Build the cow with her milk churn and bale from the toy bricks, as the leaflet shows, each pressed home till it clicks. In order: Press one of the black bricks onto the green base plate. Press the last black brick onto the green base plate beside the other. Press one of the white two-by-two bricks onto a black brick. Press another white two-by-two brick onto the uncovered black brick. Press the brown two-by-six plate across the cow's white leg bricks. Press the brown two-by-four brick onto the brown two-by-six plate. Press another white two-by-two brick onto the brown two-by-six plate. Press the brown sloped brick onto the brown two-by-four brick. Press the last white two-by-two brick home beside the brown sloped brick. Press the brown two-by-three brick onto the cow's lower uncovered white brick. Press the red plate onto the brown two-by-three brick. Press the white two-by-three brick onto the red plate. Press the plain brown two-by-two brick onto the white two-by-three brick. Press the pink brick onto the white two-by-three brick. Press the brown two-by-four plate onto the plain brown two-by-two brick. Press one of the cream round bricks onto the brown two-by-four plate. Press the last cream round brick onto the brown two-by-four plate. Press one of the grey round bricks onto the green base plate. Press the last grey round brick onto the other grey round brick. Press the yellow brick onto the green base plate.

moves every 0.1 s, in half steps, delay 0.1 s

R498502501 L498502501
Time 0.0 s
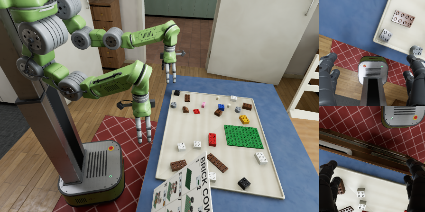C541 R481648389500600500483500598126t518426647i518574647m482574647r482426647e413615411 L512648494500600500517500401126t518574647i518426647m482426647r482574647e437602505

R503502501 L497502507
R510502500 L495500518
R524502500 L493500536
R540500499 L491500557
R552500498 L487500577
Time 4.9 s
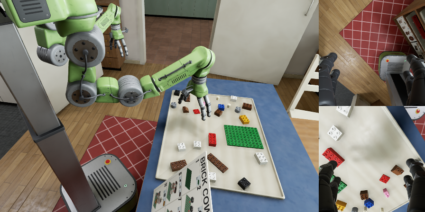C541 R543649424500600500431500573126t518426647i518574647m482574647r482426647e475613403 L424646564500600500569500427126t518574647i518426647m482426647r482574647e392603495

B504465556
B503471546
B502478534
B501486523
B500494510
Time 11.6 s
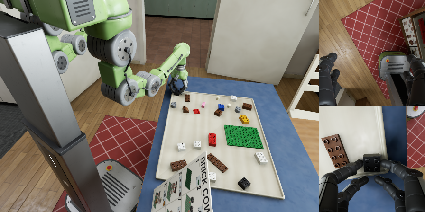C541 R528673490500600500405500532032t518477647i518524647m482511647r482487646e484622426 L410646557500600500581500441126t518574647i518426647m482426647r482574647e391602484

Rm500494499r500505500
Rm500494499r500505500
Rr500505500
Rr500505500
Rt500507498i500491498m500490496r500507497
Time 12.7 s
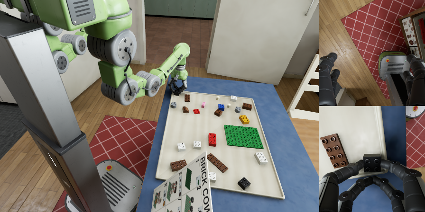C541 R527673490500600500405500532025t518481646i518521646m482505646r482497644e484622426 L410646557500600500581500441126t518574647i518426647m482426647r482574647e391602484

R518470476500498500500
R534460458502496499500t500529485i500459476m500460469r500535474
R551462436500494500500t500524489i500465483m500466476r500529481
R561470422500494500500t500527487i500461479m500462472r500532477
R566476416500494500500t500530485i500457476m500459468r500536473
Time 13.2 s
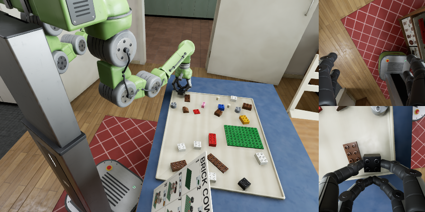C541 R535665480500600500404500529025t518481646i518522646m482505646r482496644e487619420 L410646557500600500581500441126t518574647i518426647m482426647r482574647e391602484

R569482412498494501500t500531484i500456474m500458466r500537471
R569486412498494501500
R569490412499494498500
R569492412499494498500
R567494411499494498500t500526487i500462480m500463473r500531478
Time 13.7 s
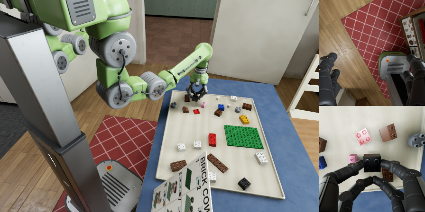C541 R553661458500600501403500524025t518481646i518521646m482505646r482497644e492616413 L410646557500600500581500441126t518574647i518426647m482426647r482574647e391602484

R569498410497494499500t500525488i500463481m500464474r500531479e531474479 Le502496503
R569500412499492498500t500528486i500459477m500461470r500534475
R569502412499492498500t500525488i500463481m500464474r500531479
R567508411499494498500t500528486i500459478m500461470r500534475
R567510413499494498500t500531484i500456474m500458466r500537471
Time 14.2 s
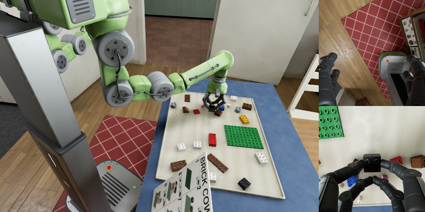C541 R569660437500600501402499518025t518481646i518521646m482505646r482496644e499612407 L410646557500600500581500441126t518574647i518426647m482426647r482574647e391603484

R566516416499494498500
R561520420499494498500
R550526432499496498500
R539530447501496497500
R524532467
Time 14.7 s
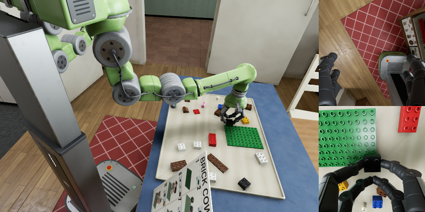C541 R585665416499600500401499513025t518481646i518521646m482505646r482497644e510610401 L410646557500600500581500441126t518574647i518426647m482426647r482574647e391603484

R512528485
R502518496499500498500
Rt500526487i500462480m500463473r500531478
Rt500519492i500470487m500471482r500524486
Rt500514495i500478492m500478488r500517491
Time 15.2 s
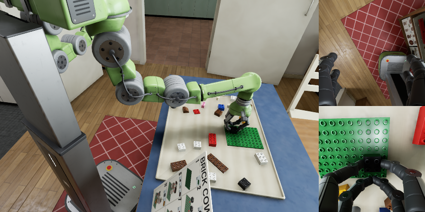C541 R589670412500600500401500512025t518481646i518521646m482505646r482496644e512612400 L410646557500600500581500441126t518574647i518426647m482426647r482574647e391603484

hold
hold
hold
R498500501
hold
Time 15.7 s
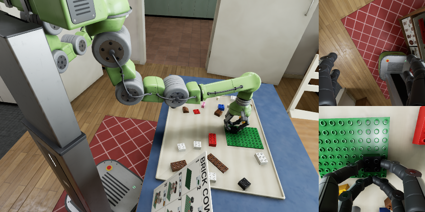C541 R589670412500600500401500512026t518480646i518522646m482506647r482496645e512612400 L410646557500600500581500441126t518574647i518426647m482426647r482574647e391603484

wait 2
R496500498
R495500496
R495502496500502500500
R496504498
R497506499
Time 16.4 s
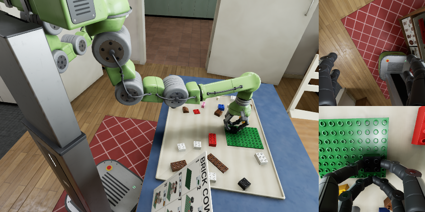C541 R588670412500600500401500513026t518480646i518522646m482506647r482496645e512612400 L410646557500600500581500441126t518574647i518426647m482426647r482574647e391603484

R499508498
R499512498
R497516499
R494522499t500518493i500473489m500473484r500522487
R494526499t500522491i500469486m500469480r500526484
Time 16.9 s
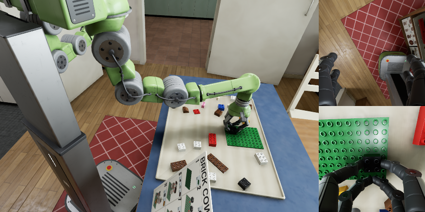C541 R588671412500600500401500513026t518480646i518522646m482506647r482496645e512613400 L410646557500600500581500441126t518574647i518426647m482426647r482574647e391603484

R494524499t500525489i500465483m500465476r500530480
Rt500528486i500461480m500462472r500533476
Rt500530484i500458476m500459467r500536472
Rt500532483i500456474m500458465r500538470
R494518499
R496510498t500531484i500456475r500537471
R496500498
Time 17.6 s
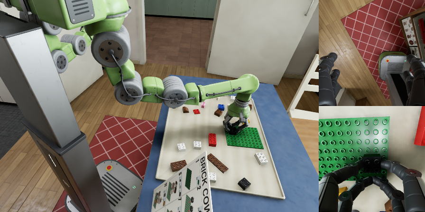C541 R588672412501600499401501513024t518481646i518521645m482505646r482496644e512613400 L410646557500600500581500441126t518574647i518426647m482426647r482574647e391603485

R492500496
R486500493
R478500489t500528486i500459478m500461470r500534475
R474500486t500527487i500460479m500462472r500533477
R477500487t500522491i500467485m500468479r500527483
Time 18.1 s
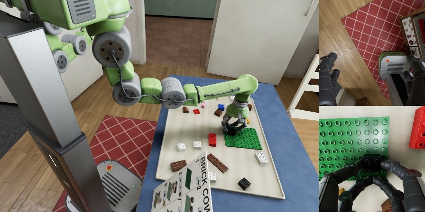C541 R585672410500600500401500513025t518481646i518521646m482505646r482496644e508614399 L410646557500600500581500441126t518574647i518426647m482426647r482574647e391603484

R483500490t500516494i500475490m500475485r500520489
R491502494t500514495i500478492m500478488r500517491
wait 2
Rt500512496i500483494m500483491r500514493
Rt500504499i500494499m500494498r500505498
Rt500499500i500501500m500501500r500499500
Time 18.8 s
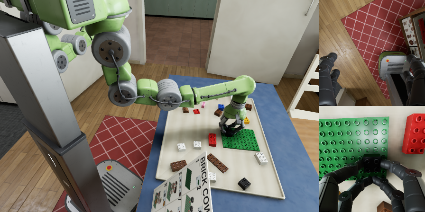C541 R582672408500600500401500513027t518479647i518522646m482506647r482495645e506615398 L410646557500600500581500441126t518574647i518426647m482426647r482574647e391603484

Rt500499500i500501500m500501500r500499500
Rt500498500i500501500m500501500r500499500
Rt500498500i500502500m500502500r500498500
Rt500494500i500505500m500506499r500493500
Rt500489500i500512500m500520499r500480501
Rt500492500i500509500m500524499r500480501
Rt500497500i500504500m500517500r500485501
Rt500502500i500499500m500507500
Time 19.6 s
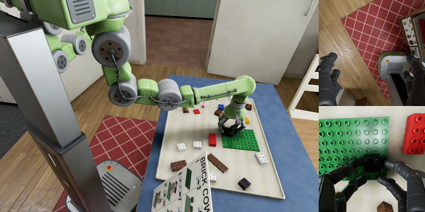C541 R583672408500600500401500513049t518468647i518533646m482523647r482478646e506615398 L410646557500600500581500441126t518574647i518426647m482426647r482574647e391603484

Ri500497500r500497500
Rt500502500i500497500
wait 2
R497500499i500499500
R497498499
hold
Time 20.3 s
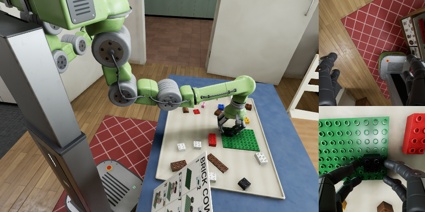C541 R582672408500600500401500513044t518470647i518530647m482530646r482471646e506615398 L410646557500600500581500441126t518574647i518426647m482426647r482574647e391603484

R499494498
R498480494500502500500
R499466484500506500500
R500458461500514500500
R502456436500524500500
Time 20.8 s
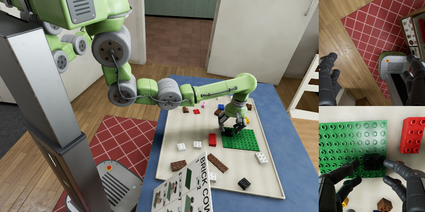C541 R582667406500600500401500516044t518470647i518530647m482530646r482471646e506613397 L410646557500600500581500441126t518574647i518426647m482426647r482574647e391603484

R503462416500532500500
R502474407500536500500
R501486405500536500500
R502490404500536500500
R504494406498536501500
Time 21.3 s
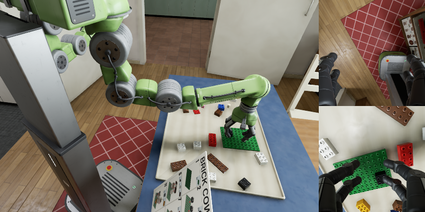C541 R583659387500600501409500541044t518470647i518530647m482530646r482471646e507611390 L410646557500600500581500441126t518574647i518426647m482426647r482574647e391603484

R504498406498536501500
R501504405500536500500
R501508405500536500500
R502512407499536498500
R503518411497534499500
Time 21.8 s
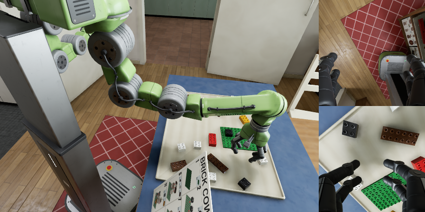C541 R584659360500600501429499570044t518470647i518530647m482530646r482471646e511610378 L410646557500600500581500441126t518574647i518426647m482426647r482574647e391603485

R502526424499528498500
R501532437499522498500
R499534460499514498500
R498530479499508498500
R498518494
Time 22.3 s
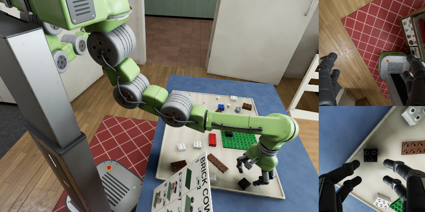C541 R585666345500600501444499583044t518470647i518530647m482530646r482471646e513611372 L410646557500600500581500441126t518574647i518426647m482426647r482574647e391603485

R499506498
R498500501500500500500
hold
hold
R493504497t500503500i500497500m500497500r500502500
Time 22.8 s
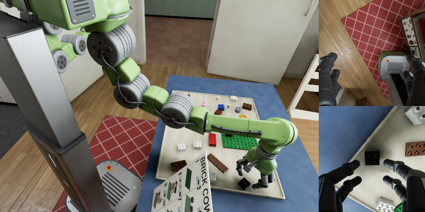C541 R585668344500600501445500584044t518470647i518530647m482530646r482471646e513612372 L410646557500600500581500441126t518574647i518426647m482426647r482574647e391603485

R491508497t500504499i500494499m500494499r500505499
R491516497t500513496i500481495m500481495r500518495
R496522498t500503499i500495499m500496499r500504499
R497524499t500497501i500505501m500504501r500496501
R499518498m500509503r500491503
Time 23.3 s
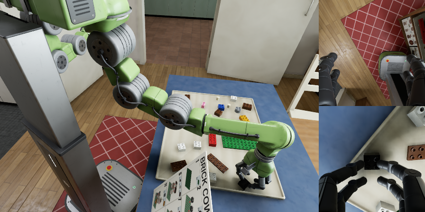C541 R584671343500600500445500584025t518477645i518518643m482521645r482479645e512613371 L410646557500600500581500441126t518574647i518426647m482426647r482574647e391603485

R498520501i500512504
Ri500513505
R497518502i500515506
Ri500517506
Ri500518506
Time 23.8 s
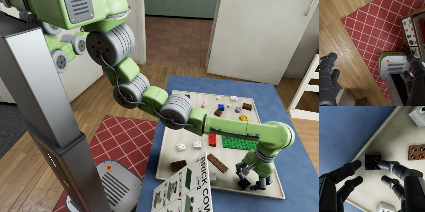C541 R584671343500600500445500584031t518473646i518520643m482526647r482473647e513613371 L410646557500600500581500441126t518574647i518426647m482426647r482574647e391603485

Rt500504500i500499502m500495500r500504500
Ri500492499r500505500
Rt500504500i500491498m500495500r500505500
Rt500504500i500491498m500495500r500505500
Rt500504500i500493499m500495500r500505500
